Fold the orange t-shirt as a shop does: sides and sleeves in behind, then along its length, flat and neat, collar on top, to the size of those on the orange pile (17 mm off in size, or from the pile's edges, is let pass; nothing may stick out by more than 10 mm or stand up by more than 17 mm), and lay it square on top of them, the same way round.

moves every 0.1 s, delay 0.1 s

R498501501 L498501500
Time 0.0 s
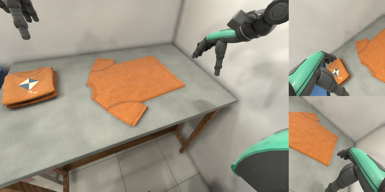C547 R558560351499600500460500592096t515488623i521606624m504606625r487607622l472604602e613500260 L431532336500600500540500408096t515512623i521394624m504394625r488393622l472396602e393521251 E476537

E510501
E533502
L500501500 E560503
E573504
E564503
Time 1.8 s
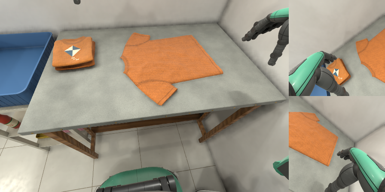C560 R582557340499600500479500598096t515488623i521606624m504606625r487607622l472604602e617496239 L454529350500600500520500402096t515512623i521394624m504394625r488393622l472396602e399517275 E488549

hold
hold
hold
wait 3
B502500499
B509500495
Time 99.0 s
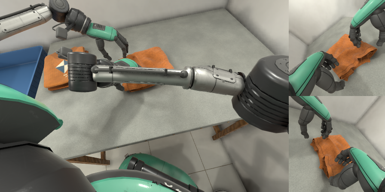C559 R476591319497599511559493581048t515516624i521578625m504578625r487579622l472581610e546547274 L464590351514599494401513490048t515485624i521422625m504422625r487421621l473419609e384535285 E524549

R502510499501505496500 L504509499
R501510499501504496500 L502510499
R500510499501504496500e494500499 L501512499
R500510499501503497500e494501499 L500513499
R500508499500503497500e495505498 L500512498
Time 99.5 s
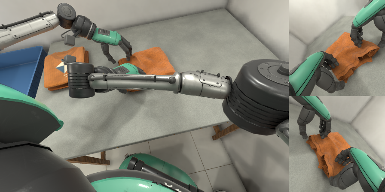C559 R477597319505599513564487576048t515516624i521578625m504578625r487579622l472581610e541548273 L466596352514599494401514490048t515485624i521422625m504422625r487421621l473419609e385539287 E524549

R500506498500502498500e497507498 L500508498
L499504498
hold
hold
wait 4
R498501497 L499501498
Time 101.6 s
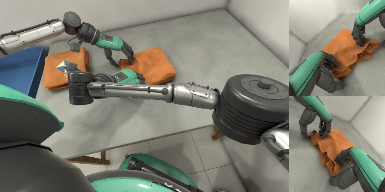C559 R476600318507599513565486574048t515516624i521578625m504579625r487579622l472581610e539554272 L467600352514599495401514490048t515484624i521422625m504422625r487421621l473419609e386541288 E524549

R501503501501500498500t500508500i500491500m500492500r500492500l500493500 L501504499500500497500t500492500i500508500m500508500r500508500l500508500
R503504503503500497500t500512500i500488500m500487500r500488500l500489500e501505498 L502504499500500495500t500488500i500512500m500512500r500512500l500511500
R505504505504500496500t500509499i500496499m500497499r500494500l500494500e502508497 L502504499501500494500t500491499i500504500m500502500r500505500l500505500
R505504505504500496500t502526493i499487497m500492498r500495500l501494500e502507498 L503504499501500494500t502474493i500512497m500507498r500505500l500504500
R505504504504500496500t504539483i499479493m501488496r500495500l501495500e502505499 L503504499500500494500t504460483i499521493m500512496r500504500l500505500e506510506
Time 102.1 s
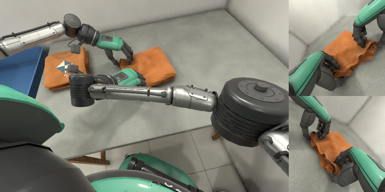C559 R478601320511598518564479574024t515530623i521567624m504570624r487569622l472571610e538556271 L468601352521598495403521490025t516471623i521432625m504430625r487431622l473429609e385541287 E524549

R505503504504500497500t505538481i499479492m501488496e502505498 L503502499500500495500t504462481i499522492m500513496
R503502502503500498500t503524488i500483494m500490498r500495500l500495500e502503499 L501501499501500497500t503476487i499518494m500511497r500505500l500505500
Rt502516493i500486496m500493499r500496500l500496500 Lt502483492i500516495m500507498r500504500l500504500
Rt501510496i500488497m500495500l500496500 Lt501489496i500513496m500506499r500504500l500504500
Rt500504499i499490498r500496500l500495500 Lt500495499i500511498m500505500r500504500l500504500
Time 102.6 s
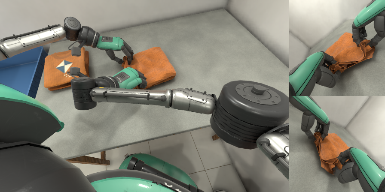C559 R479601322515596522563473573002t517545619i521562624m504562624r487561622l473564610e538557271 L470600352526596496404526490003t517455619i521437624m504437624r487438622l472437609e385541287 E524549

Rt500500501i500492499m500497500r500496500 Lt499500501i500508499m500503500r500504500l500503500
Rt499498502i500494499m500498500l500497500 Lt499502502i500506499l500503500
Rt499498501r500497500l500498500 Lt499502501r500503500
Rt499498501i500497499m500498500l500498500 Lt499502501i500503499m500502500l500502500
Rt499498501 Lt499502501i500502500
Rt499497501m500499501 Lt499502501
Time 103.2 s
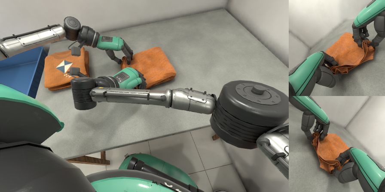C559 R479601322515596522563474573006t516540622i521560625m504561624r487557622l473558610e538557271 L470600352526596496404526490007t517461622i521440625m504438625r487443622l472441609e385541287 E524549

Ri500498500
Rt499498501i500499500r500499500 Lt499501501i500501500r500501500l500501500
Rt499498501 Lt499501500
Rl500499500 Lt499501500
Lt499501500
Rt500498500r500499500
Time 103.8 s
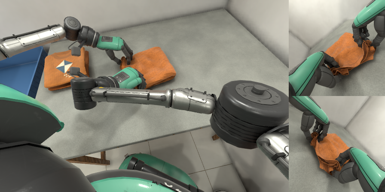C559 R479600322515596522563473573009t516536623i521559625m504560625r487555622l473557610e538557271 L470600352526596496404526490012t516466624i521440625m504439625r487444622l472442609e385541287 E524549

hold
Lt499500500
hold
Lt499500500
Rt499498501i499500500 Lt499497500i500501500
R499501499t499495501i500504501m500504501r500505500l499505500 L500502499t501484495i500508498m500505499
R498498498499499500500t499487501i500512501m500511501r500513500l500510501e502504498 L502502499t503470487i499516494m501509497
R497496498499498500500t500482501i500517501m500516501r500517500l500519500e503506498 L504502499t505461477i499522490m501513495r500501500l500501500
R497495498500498500500t500484500i500515500m500515500r500518500l500514500e503505498 L504503498t505464478i499523489r500502500l500502500
R496497497500497500500l500513499 Lm500511495
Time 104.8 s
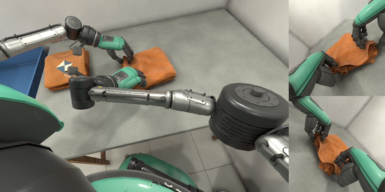C559 R478599321514597522562474574041t515519625i521575626m504575626r487572622l472574610e538558270 L471600352526596496404526490002t515459622i518441625m504442624r487445622l472443609e386541288 E524549

R493499497500497501500r500507500 L501503499t506464478i502524489m500511495
R492502497499497501500m500500499 Lm500512495r500502500l500501500
R492503497498498502500m500499500 Lt506464478i501525489l500501500
R494504498497499502500
R498505500497499502500 Lm502512495l500501500
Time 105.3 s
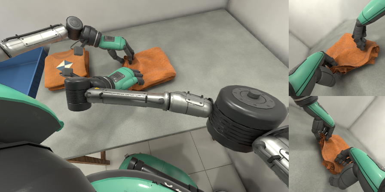C559 R475599320511597520559478577048t515515624i521579626m504578625r487579622l472580609e537559269 L472600352526596496404526491002t516459622i521441625m503443625r487448622l472445609e386542288 E524549

R500506501498500502500 Lt505463477r500501500l500501500
R500506501 Li498525488m501513494
R500505500499500501500
Lm501513494l501501500
Li498526488
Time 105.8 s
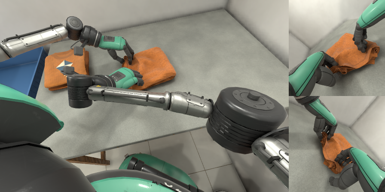C559 R475600320508598517559481578047t514516624i521579626m504578625r487579622l472580609e537560269 L472600353526596496404526491001t517459622i521441625m503443625r487448622l472446609e386542288 E524549

Rt501499501
hold
Rt502499501 Lt504462477r500501500
R501504501t501500500i500499500m500499500r500496500l500496500
R504504502t501511498i500493499m500497499r500494500l500494500
R506505503501500499500t503527494i499485497m500492498
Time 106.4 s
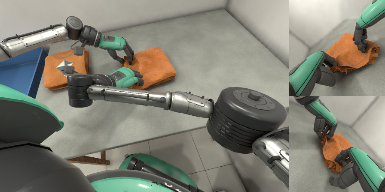C559 R475600321508598517559482578045t515517624i521577625m504577625r487575622l472577609e538560269 L472600353526596496404526490002t518459623i522442626m505443625r487449622l473447609e386542288 E524549

R506504503t504542486i499478495m500488497r500496500l500497500 Ll500501500
R505502503501500499500t500493502i500503501m500500501r500501500l500501500
R505501502i501511502r500503500
R505501503t498470507i501513503m500507503r500504500
R506501503t499486502i500507501
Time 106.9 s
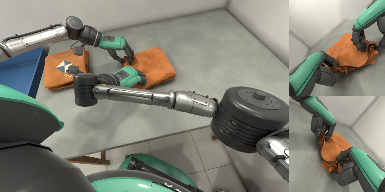C559 R478600323509598518559480578032t516527624i521574625m504573625r487575622l472576609e540560270 L472600353526596496404526490002t518459623i522442626m505443625r487449622l473448609e386542288 E524549

R504503502500500499500t498488501i500501500m500503501r500501500
Rt497489500i500498499r500499500
R501504499t497490501m499501500
R501504499t496490501i500499500
Rt496489501
Rt495489501m500500499
Rt497497501i500497500m500496499r500496500l500497500
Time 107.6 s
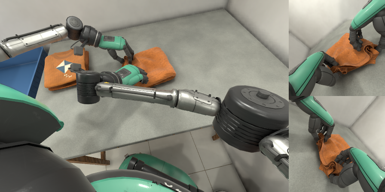C559 R479600323510598519559479578038t517522624i521574625m503576626r487575622l472576609e541559270 L472600353526596496404526490002t518459623i522442626m505443625r487449622l473448609e386542288 E524549

R500504498502500498500t498506499i500495499m501496499r500494500l500495500
R500504497503500497500t500524493i499487497m501492498
R501504498504500497500t502539484i499479494m501488496r500496500l501496500e500504498
R501502500503500497500t504536484i499480494m500488497r500497500l501496500e500506497
R503501501503500498500t502516493i500488497r500495500l500495500
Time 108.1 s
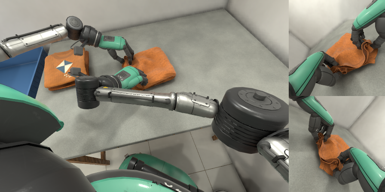C559 R479601323514596523558473577003t517546618i520562623m504565623r487567622l473570609e540561269 L472600353526596496404526490002t518459623i522442626m505443625r487449622l473448609e386542288 E524549

R504501502503500498500t501507498i500491498m500495500r500495500l500495500e503505498
R503501502t500501501i500493499m500496500r500495500l500495500
Rt499497502i500495499m500497500r500495500l500495500
Rt499495503i500497500r500496500l500496500
Rt499495502i500498500m500499500r500497500l500497500
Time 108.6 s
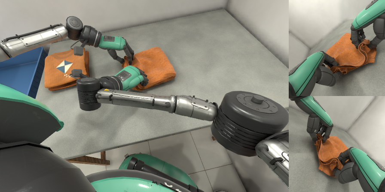C559 R480601324515595526558470576005t516541621i521560624m504562624r487560622l472562610e540562268 L472600353526596496404526490002t518459623i522442626m505443625r487449622l473448609e386542288 E524549

Rt499494502i500500501m500500501
Rr500498500
Rt499496502i500501501l500499500
hold
Rt500498501r500498499l500499500
Rm500499501r500497499l500498500
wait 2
Ri500499500
Rr500499500
R499500498499500501500t500495501i500503500m500503500r500503501l500504500
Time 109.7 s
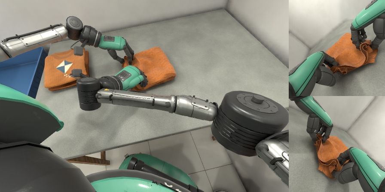C559 R481600324515595526558470576010t516536623i521560625m504561625r487557622l472558609e540562268 L472600353526596496404526490002t518459623i522442626m505443625r487449622l473448609e386542288 E524549

R498499496498500501500t499488501i500509500m500509500r500511501l500509501
R497498495497500502500t499485501i500513500m500513500r501512500l499516500
R496497494497500503500t500486500i500511500m500511500r500515499l501511500
R495497493496500503500t500489500l501509499
R493497492495500503500t500495500l501506499
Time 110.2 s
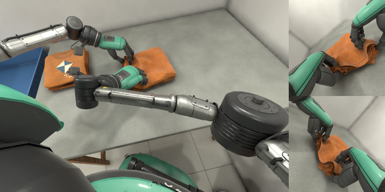C559 R479599322511597520559477577040t515519624i521574625m504574625r487573622l473573610e540562268 L472600353526596496404526490002t518459623i522442626m505443625r487449622l473448609e386542288 E524549

R490498492495500504500t500499500
R489499492495500504500t500501500
R489499492496500504500
R491500494496500503500t500501500
R495503496497500502500
